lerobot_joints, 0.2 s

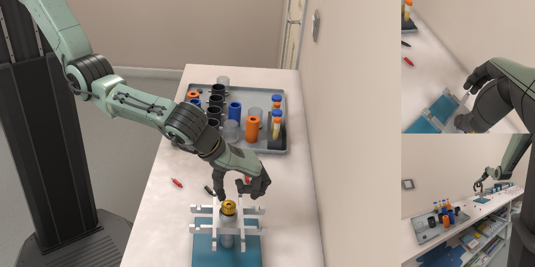R joints -13 38 62 30 -78 -55, 716 265 150, 2 0 -100, 38 93 0, 58, tips 19 18 149, 31 95 150, 9 95 150, -13 49 79. Torso joints 817. Base. Camera 1317 -233 883, -68 44 -58, 54 84 0
{"j1.pos": -13.3, "j2.pos": 38.0, "j3.pos": 62.2, "j4.pos": 29.9, "j5.pos": -77.8, "j6.pos": -55.4, "grip.pos": 50, "thumb_x.pos": 19.2, "thumb_y.pos": 17.9, "thumb_z.pos": 149.1, "index_x.pos": 30.6, "index_y.pos": 94.6, "index_z.pos": 150.2, "middle_x.pos": 8.5, "middle_y.pos": 94.8, "middle_z.pos": 149.8, "ring_x.pos": -13.4, "ring_y.pos": 48.7, "ring_z.pos": 79.4, "t1.pos": 816.5, "forward.pos": 0.0, "left.pos": 0.0, "turn_left.pos": 0.0}

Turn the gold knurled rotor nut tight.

{"j1.pos": -10.6, "j2.pos": 38.7, "j3.pos": 60.9, "j4.pos": 31.1, "j5.pos": -79.0, "j6.pos": -58.1, "grip.pos": 51, "thumb_x.pos": 19.4, "thumb_y.pos": 17.8, "thumb_z.pos": 149.2, "index_x.pos": 30.9, "index_y.pos": 94.3, "index_z.pos": 149.8, "middle_x.pos": 8.5, "middle_y.pos": 94.5, "middle_z.pos": 149.8, "ring_x.pos": -13.4, "ring_y.pos": 48.7, "ring_z.pos": 79.5, "t1.pos": 816.6, "forward.pos": -0.1, "left.pos": 0.0, "turn_left.pos": 0.0}
